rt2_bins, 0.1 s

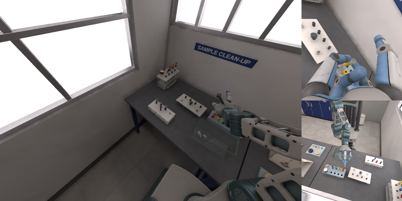R 617 144 206, 81 19 -56, 23 -97 0, 10, tips 0 -15 158, 94 0 158, 0 15 158, 24 0 98. Base. Camera -2 215 733, 49 44 -76, 67 -74 0

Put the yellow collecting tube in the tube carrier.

0 117 143 129 126 128 126 255 128 128 128 128 128 128 128 128 128 128 128 128 128 128 128
